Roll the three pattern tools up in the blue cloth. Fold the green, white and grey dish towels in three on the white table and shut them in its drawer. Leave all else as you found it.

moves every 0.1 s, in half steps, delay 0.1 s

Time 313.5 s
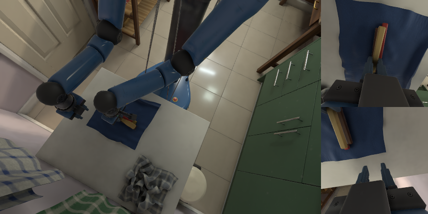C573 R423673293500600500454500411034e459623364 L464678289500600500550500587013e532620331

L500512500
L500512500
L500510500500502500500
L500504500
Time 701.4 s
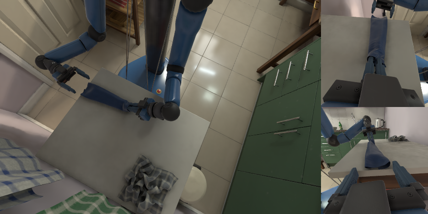C573 R413681333587504451452488413094e425674411 L476675302423559525541517590010e535675359

R520502486518498491500
R538502479
R547502477500498500500
R547500477
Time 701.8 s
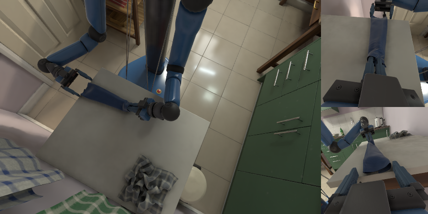C573 R418681330588504453453500412094e425674410 L476675302423559525541517590010e535675359

R547500477500498500500
R545502478500498500500
R536502482
R527500487500498500500
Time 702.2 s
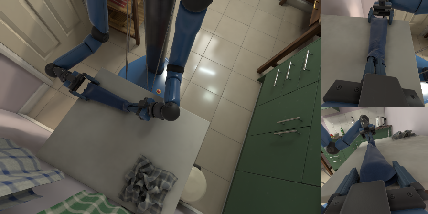C573 R428682324589504454454500411094e429675411 L476675302423559525541517590010e535675359

R514500493
hold
R500500500
hold
R500500500500500500497
R501500502
R503500505
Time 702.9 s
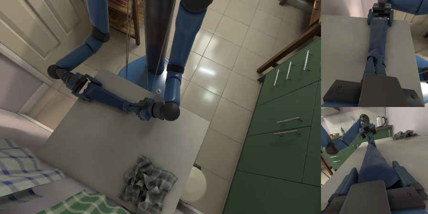C573 R431682323589504455455500411094e430675411 L476675302423559525541517590010e535675359

R503500505
R503500505500500500497
R504500507
R504500507500500500497
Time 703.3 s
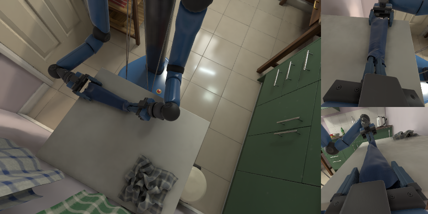C573 R431682324589504455455500411088e431675411 L476675302423559525541517590010e535675359

R503498505
R503498505500500500497
R503500505
R503500505500500500497
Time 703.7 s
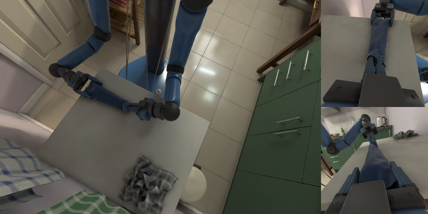C573 R432682325589504454454500411082e432675413 L476675302423559525541517590010e535675359

hold
R501500502500500500497
hold
R500498500500500500497
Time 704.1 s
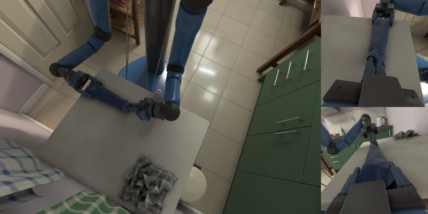C573 R432682326589504454454500411076e432675413 L476675302423559525541517590010e535675359

hold
R500500500500500500497
hold
R500500500500500500497
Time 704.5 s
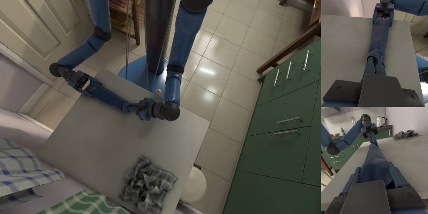C573 R432682326589504454454500411070e432675413 L476675302423559525541517590010e535675359

hold
R500500500500500500497
hold
R500500500500500500497
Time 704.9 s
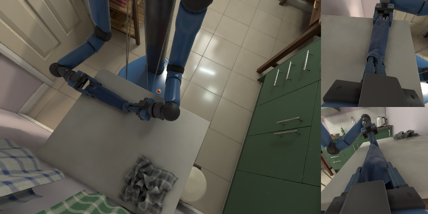C573 R432682326589504454454500411064e432675413 L476675302423559525541517590010e535675359

hold
R500498500500500500497
hold
R501500502500500500497
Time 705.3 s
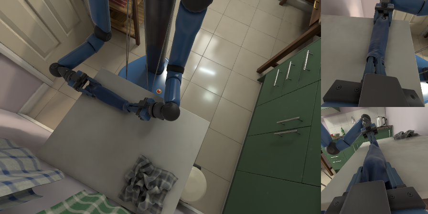C573 R432682326589503454454500411058e432675413 L476675302423559525541517590010e535675359

hold
R500500500500500500497
hold
R500500500500500500497
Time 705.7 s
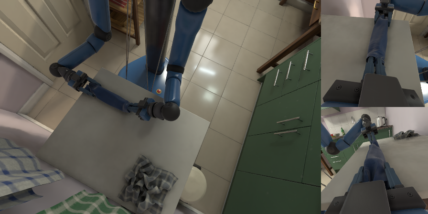C573 R432682326589503454454500411052e432675413 L476675302423559525541517590010e535675359

hold
R500498500500500500497
R500498500500500500521 L500498500500500500510
L500498500500500500509
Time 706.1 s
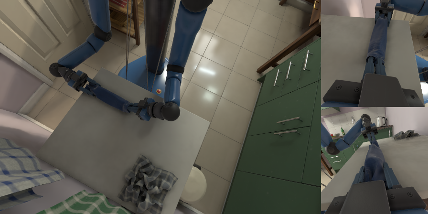C573 R432682326589503454454500411046e432675413 L476675302423559525541517590010e535675359

hold
hold
hold
hold
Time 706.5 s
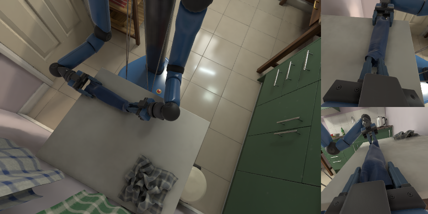C573 R432682326589503454454500411070e432675413 L476675302423559525541517590019e535675359

hold
hold
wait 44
R496500504500500500503 L508500498497500504500
R488500508500498500508 L515500495496500504500
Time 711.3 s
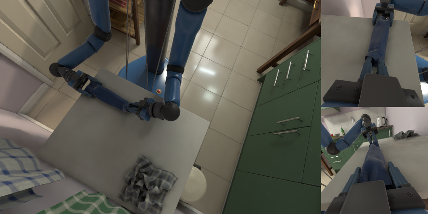C573 R432682326589503454454500411070e432675413 L476675302423559525541517590019e535675359

R484500513 L521500492494500505500
R478498513500500500512 L526500489494500505500
R472498516 L528498488491500504500
R469498518 L527496487489500505503
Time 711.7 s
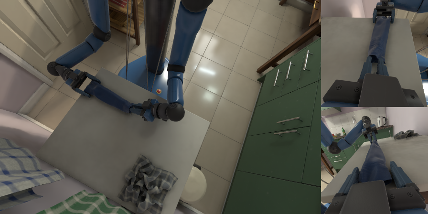C573 R428682328589503455455500411082e431675413 L481675300421557522541522589019e536675360

R463496521500504500500 L523492488487498506500
R456494524500506500500 L521490489483498506505
R453494526500506500500 L519488488482498504500
R453494523500506500500 L517486489482500504500
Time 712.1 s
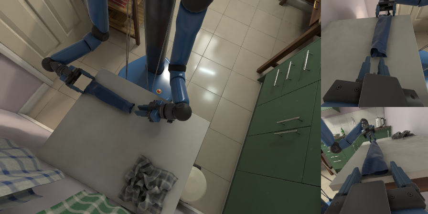C573 R420681333588503453453500412082e429675413 L486674298418555516538533586024e538675361

R464494518500504500500 L516488492487500504500
R475496512500504500500 L511492495490498503500
R487498506 L505496497
R496498502
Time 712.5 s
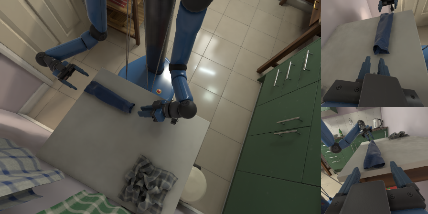C573 R412680337586503449449500414082e426675414 L490671296416554509537543582024e539676362

hold
hold
hold
R500492500e500492500 L500492500e499492498
